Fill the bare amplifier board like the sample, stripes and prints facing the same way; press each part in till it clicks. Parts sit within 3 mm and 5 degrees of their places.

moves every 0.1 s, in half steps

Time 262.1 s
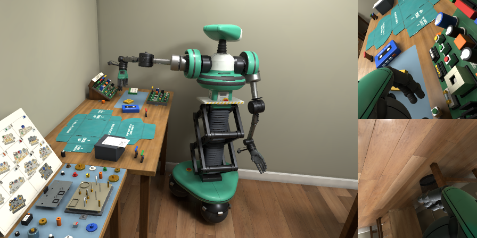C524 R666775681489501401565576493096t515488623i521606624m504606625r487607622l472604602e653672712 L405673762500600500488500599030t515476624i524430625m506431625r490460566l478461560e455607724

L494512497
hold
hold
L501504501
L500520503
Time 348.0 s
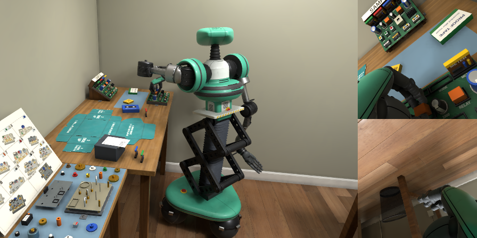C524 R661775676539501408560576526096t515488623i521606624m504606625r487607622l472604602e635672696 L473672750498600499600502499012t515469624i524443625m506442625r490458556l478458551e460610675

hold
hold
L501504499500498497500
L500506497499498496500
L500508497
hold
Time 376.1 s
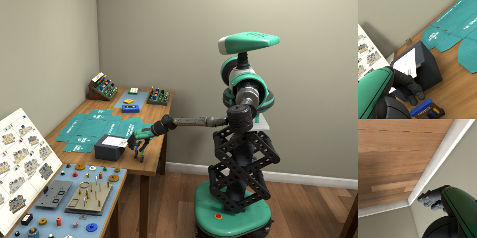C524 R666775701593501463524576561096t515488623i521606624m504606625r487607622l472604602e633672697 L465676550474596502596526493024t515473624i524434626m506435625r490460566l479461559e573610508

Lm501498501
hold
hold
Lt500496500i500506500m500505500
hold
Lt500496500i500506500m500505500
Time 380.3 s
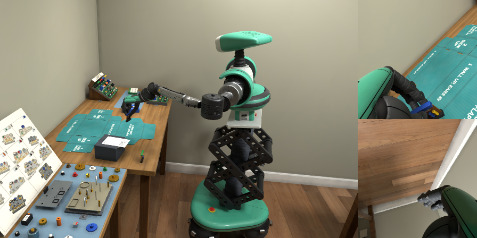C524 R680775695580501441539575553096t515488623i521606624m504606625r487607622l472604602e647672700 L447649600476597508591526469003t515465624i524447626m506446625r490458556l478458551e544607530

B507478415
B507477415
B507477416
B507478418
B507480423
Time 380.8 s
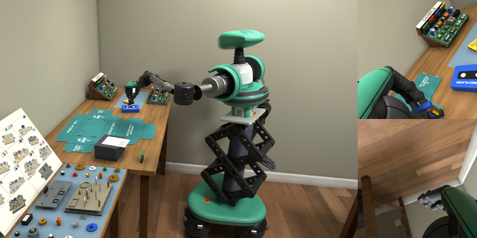C524 R693775685560501420552576540096t515488623i521606624m504606625r487607622l472604602e663672698 L443649661479597515578526444003t515465624i524447626m506446625r490458556l478458551e515607566

B506482429
B506484438
B505486447
B504489458
B503492469
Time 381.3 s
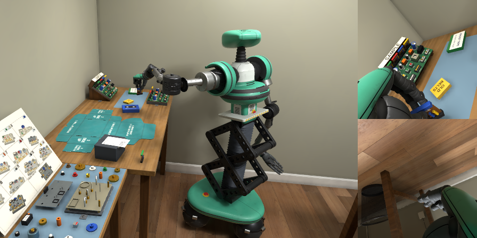C524 R700775675542501409559576528096t515488623i521606624m504606625r487607622l472604602e673672695 L450649704482597519565526429003t515465624i524447626m506446625r490458556l478458551e502607596

B502495482
hold
L499500499
hold
hold
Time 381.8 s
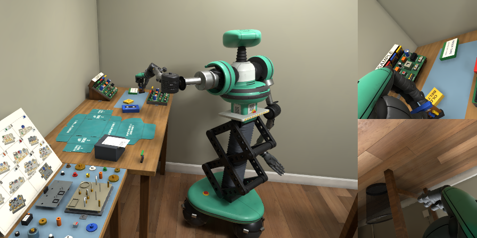C524 R701775674539501408560575526096t515488623i521606624m504606625r487607622l472604602e675672694 L452649710483597520563526427003t515465624i524447626m506446625r490458556l478458551e500607600

hold
L503476511500496500500
L507456527500488500500
L517458568500468497500
L525482605500450497500
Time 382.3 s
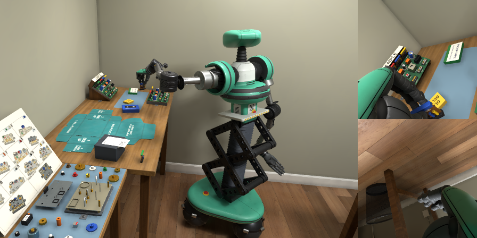C524 R701775674539501408560575526096t515488623i521606624m504606625r487607622l472604602e675672694 L454643715482597518570525433003t515465624i524447626m506446625r490458556l478458551e497606606

L530496632500440497500
L530500634500436497500e469488690
L530498634499436496500t503487496m500506497r500499500e493484702
L531500630499438499500e520488704
L531522616499444499500e541504688
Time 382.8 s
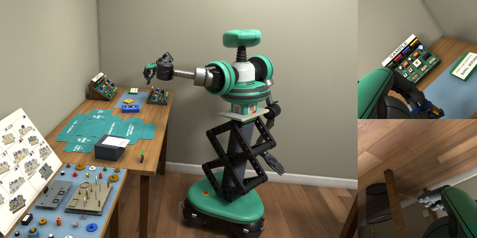C524 R701775674539501408560576526096t515488623i521606624m504606625r487607622l472604602e675672694 L461643747480598507595521477003t515465624i524447626m507446625r490457556l478458551e492603651

L527548598499452499500
L516580561499470499500
L507596530499486501500
L499588507
L500564503500498500500
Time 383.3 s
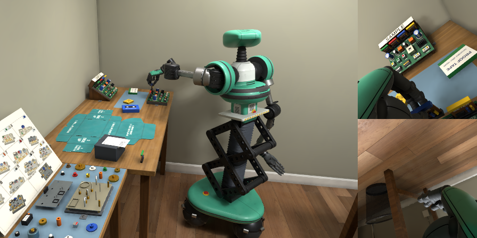C524 R701775674539501408560576526096t515488623i521606624m504606625r487607622l472604602e675672694 L465661761479598500598521500003t515465624i524447626m507446625r490457556l478458551e501611675

L501536501
L503518500e501500501
hold
hold
hold
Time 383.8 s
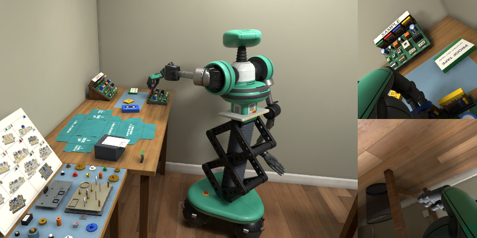C524 R701775674539501408560576526096t515488623i521606624m504606625r487607622l472604602e675672694 L465666761480598501598520500003t515465624i524447626m507446625r490457556l478458551e501613675

L499502501499500499500
L499504501497502497500
L499504501
L500504500
L500504500
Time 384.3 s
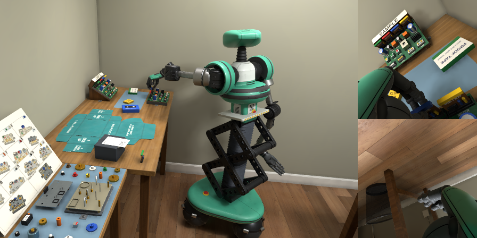C524 R701775674539501408560576526096t515488623i521606624m504606625r487607622l472604602e675672694 L465667761481598500598519499003t515465624i524447626m507446625r490457556l478458551e502613676

L500506500
L500508500500498500500
L500508500500496500500
L500504500500500500500
L501502499500506500500
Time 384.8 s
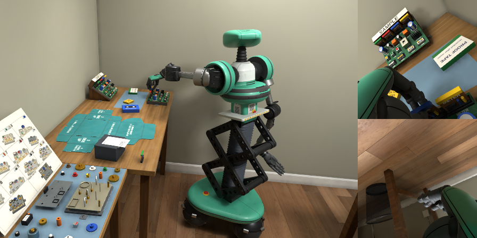C524 R701775674539501408560576526096t515488623i521606624m504606625r487607622l472604602e675672694 L464668761481598499598519500003t515465624i524447626m507446625r490457556l478458551e502614676

hold
L500502500500500500500
hold
hold
hold
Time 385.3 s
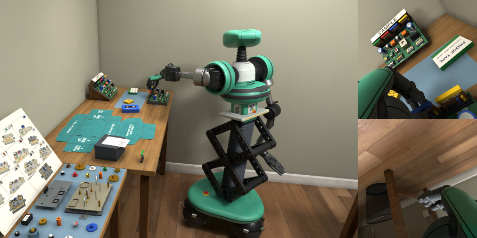C524 R701775674539501408560576526096t515488623i521606624m504606625r487607622l472604602e675672694 L465668761481598500598519499003t515465624i524447626m507446625r490457556l478458551e502614676

Lt501494498i499504499m499503499
Lt499500500i500501500m500501500
Lt500501500i500499500m500499500
Lt501501500i500498500m500498500
Lt501502500i500497500m500497500
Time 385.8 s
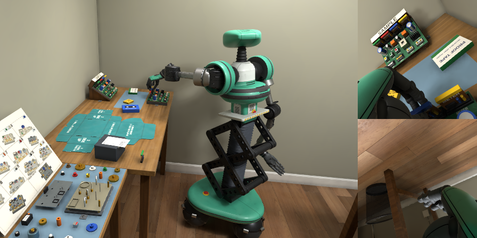C524 R701775674539501408560576526096t515488623i521606624m504606625r487607622l472604602e675672694 L465669761481598500598519499007t515467625i524446626m507444625r490457556l478458551e502614676

Lt501503500i500497500m500497500
Lt500505500i500491500m500493500r500502503l500501503
Lt500502500r500503504
Li499495500r500502507l501502506
Lt500499500l501501503
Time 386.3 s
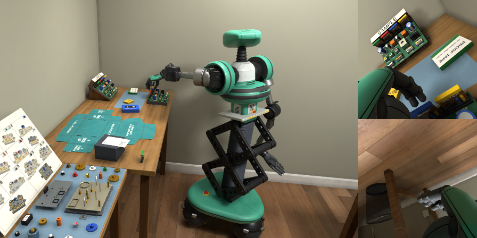C524 R701775674539501408560576526096t515488623i521606624m504606625r487607622l472604602e675672694 L465669761481598500598519499019t515471625i524437626m507437625r490460561l478460554e502614676

L500494500r500500504
L500486500l500500502
L500476500r500500502
L500470500
L500476500500500494500r500500501l500500502
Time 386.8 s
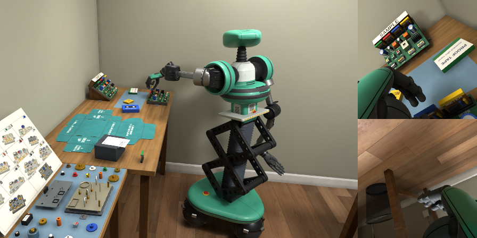C524 R701775674539501408560576526096t515488623i521606624m504606625r487607622l472604602e675672694 L465665761481598500598519499018t515470625i523437626m507437625r490460565l478460558e501612675

L499490499500504483500
L497502497500506475500l501500501
L499506496501508470500
L501504499501506476500
hold
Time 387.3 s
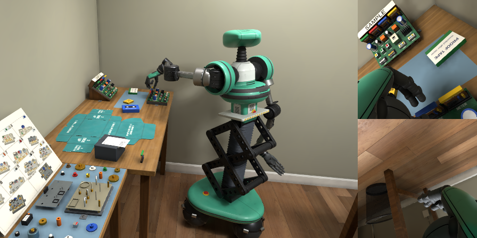C524 R701775674539501408560575526096t515488623i521606624m504606625r487607622l472604602e675672694 L465665761500600501600500494018t515470625i523437626m507437625r490460566l479460559e500612673

hold
L500500500
hold
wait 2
Lt500494500i500507500m500505500
hold
